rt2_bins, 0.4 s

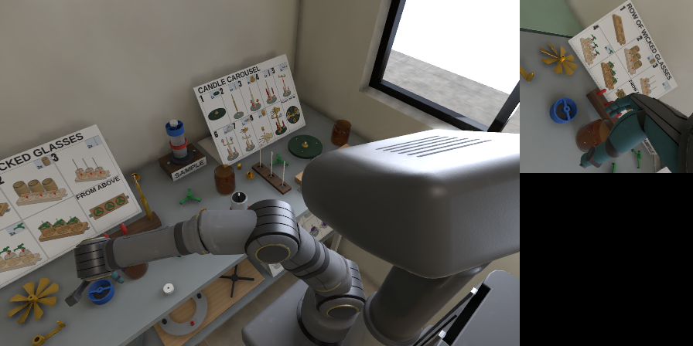R 443 360 126, 1 -14 -99, 100 8 0, 75, tips 13 -4 105, 18 83 105, 3 83 106. Base. Camera -68 330 816, 54 -46 -71, -64 -77 0

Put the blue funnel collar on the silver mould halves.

0 145 154 87 145 132 162 17 128 128 128 128 128 128 128 128 128 128 128 128
